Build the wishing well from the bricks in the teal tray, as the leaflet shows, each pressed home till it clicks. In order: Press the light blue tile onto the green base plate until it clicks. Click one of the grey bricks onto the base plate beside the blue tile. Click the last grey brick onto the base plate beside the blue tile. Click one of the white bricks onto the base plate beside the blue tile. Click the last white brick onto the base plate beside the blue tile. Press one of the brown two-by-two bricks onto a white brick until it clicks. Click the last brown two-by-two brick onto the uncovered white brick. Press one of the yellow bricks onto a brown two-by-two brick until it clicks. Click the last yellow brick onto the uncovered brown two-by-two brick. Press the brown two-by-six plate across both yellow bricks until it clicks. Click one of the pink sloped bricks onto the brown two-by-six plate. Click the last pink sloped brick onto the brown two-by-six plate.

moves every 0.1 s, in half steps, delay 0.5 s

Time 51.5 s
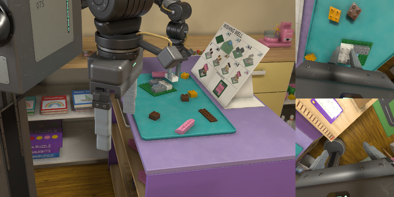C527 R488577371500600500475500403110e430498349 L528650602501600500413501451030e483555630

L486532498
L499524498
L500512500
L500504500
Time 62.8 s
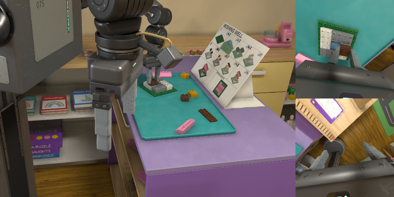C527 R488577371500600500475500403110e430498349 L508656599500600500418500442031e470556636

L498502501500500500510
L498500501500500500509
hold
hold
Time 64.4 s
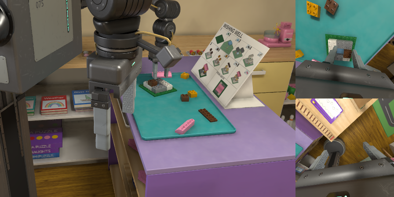C527 R487577371500600500475500403110e430498349 L518647593500600500410500456046e479555632

L516538492500510500500
L503524501
hold
hold
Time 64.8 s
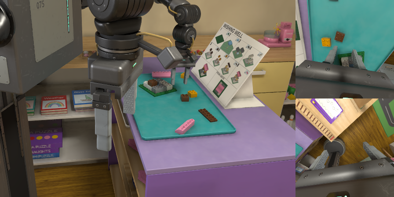C527 R488577371500600500475500403110e430498349 L538650582499600500402499479046e498554619

hold
hold
hold
hold
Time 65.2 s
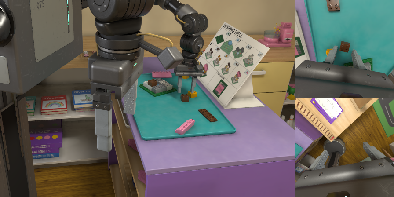C527 R488577371500600500475500403110e430498349 L543657579499600500401499488046e504557613

L498514501
L498528501
L500532500
L500524500
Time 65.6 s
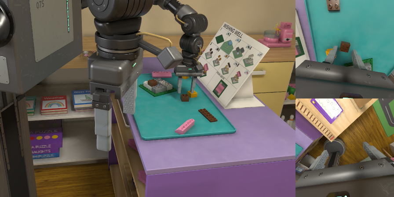C527 R488577371500600500475500403110e430498349 L543657579499600500401499488046e504557613

L500514500
hold
hold
L497500499499500498477
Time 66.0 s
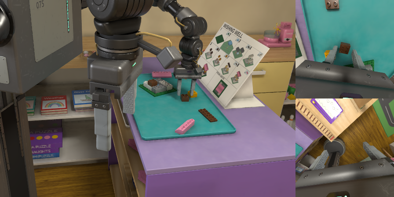C527 R487577371500600500475500403110e430498349 L543660579499600500401499488046e504558613

hold
L500500500
hold
hold
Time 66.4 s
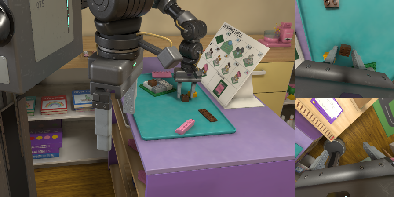C527 R488577371500600500475500403110e430498349 L543663579499600500401499488046e505560612

L500500500
hold
hold
L497480504500496500490
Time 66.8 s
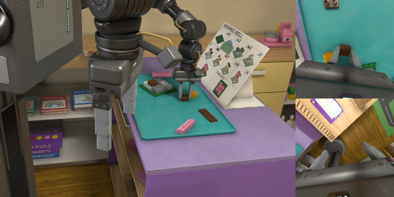C527 R488577371500600500475500403110e430498349 L543663579500600500401500488031e504560612

L493460508500492500500
L478448527500484500500
L462450548501474502500
L449458568501468502500
L443468578500466500500
L440472581500466500500
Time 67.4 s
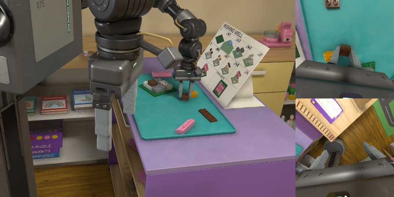C527 R488577371500600500475500403110e430498349 L543660579500600500401500486031e504559613

L443476578500468500500
L447492569501470502500
L456512555501472502500
L475526535500482500500
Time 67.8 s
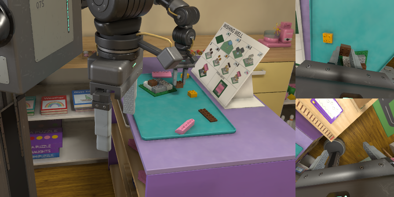C527 R488577371500600500475500403110e430498349 L534651590500600500405500468030e494555622

L491532513500492500500
L499524503
L500514500
hold
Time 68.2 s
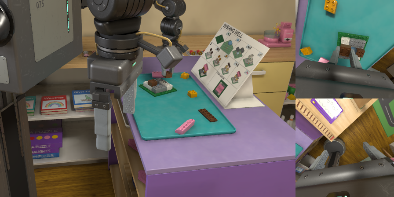C527 R487577371500600500475500403110e430498349 L523648606500600500415500447030e477555633

hold
hold
hold
hold
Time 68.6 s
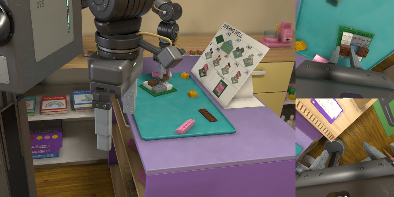C527 R488577371500600500475500403110e430498349 L521653609500600500419500442030e474556634

hold
hold
L500506500
L502510499
L502514499
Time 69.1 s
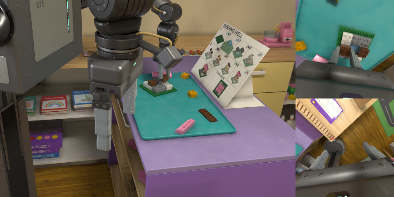C527 R488577371500600500475500403110e430498349 L521653609500600500418500442030e474556634

L502512499
L498506501
L496500500
L497500499
L503500496
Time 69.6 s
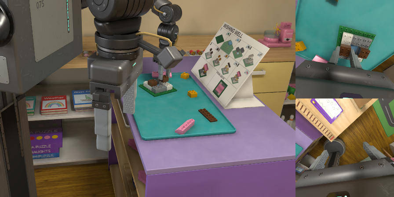C527 R488577371500600500475500403110e430498349 L521655609500600500419500442030e474556634

L501502497
L500504500
L499512503
L499520503
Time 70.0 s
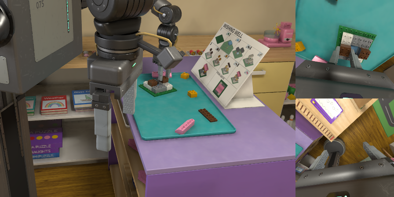C527 R488577371500600500475500403110e430498349 L521656609500600500419500442030e474556634

L498520501
hold
hold
L500508500
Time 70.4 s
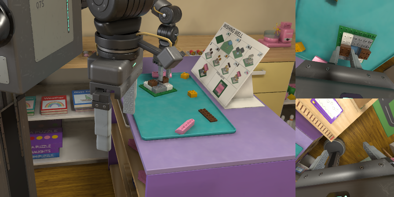C527 R487577371500600500475500403110e430498349 L521656608500600500418500442030e475556634

L500502500500502500510
L500500500500502500509
hold
hold
L499496498
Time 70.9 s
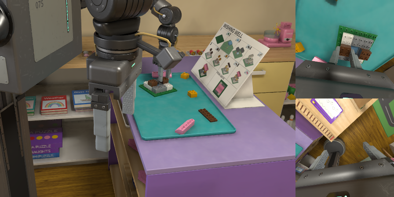C527 R487577371500600500475500403110e430498349 L521657608500600500418500442030e475557634

L500480500
L502462504500498500500
L513448516500492500500
L527446531500486500506
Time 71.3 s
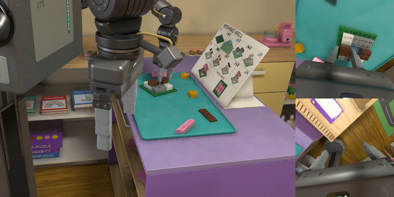C527 R488577371500600500475500403110e430498349 L521657608500600500418500443039e475557634

L544468552501482502500
L556494568501480502500
Re500500500 L564508575500480500500e544494480
L565510577500480500500
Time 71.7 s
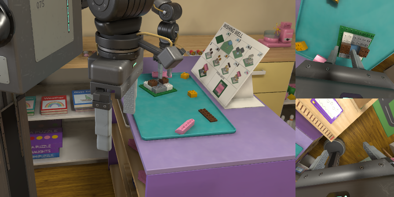C527 R488577371500600500475500403110e430498349 L521653609500600500418500442039e474556634

L566508579502480499500
L563512576502480499500
L554526563502480499500
L542540548502482499500
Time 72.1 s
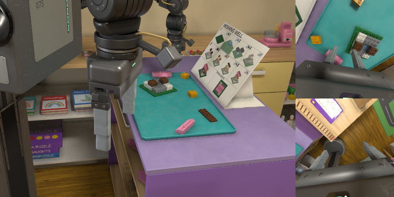C527 R487577371500600500475500403110e430498349 L529646619500600500426500433045e476555633

L523542529502490499500
L509536513502496499500
L500522504
hold
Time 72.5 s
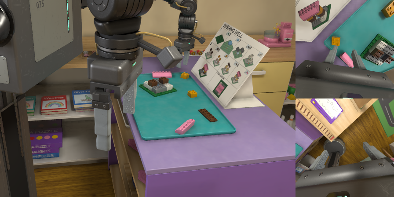C527 R487577371500600500475500403110e430498349 L545648636500600499438499422045e488555627

hold
hold
hold
hold
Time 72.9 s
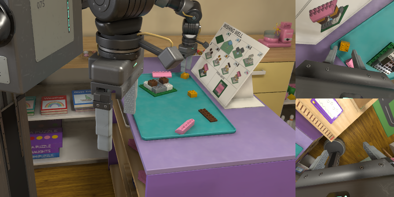C527 R488577371500600500475500403110e430498349 L549656641499600500443499418045e497560619

hold
L500514500
L502528499
L502532499
L500524500
L500514500
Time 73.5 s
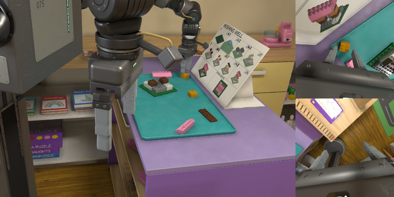C527 R488577371500600500475500403110e430498349 L549657641500600500443500418045e497561619

hold
hold
L500498500500500500477
hold
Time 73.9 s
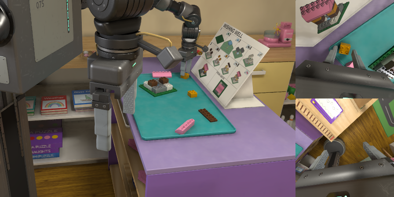C527 R487577371500600500475500403110e430498349 L549660641500600500443500418045e499564618

L500500500
hold
hold
hold
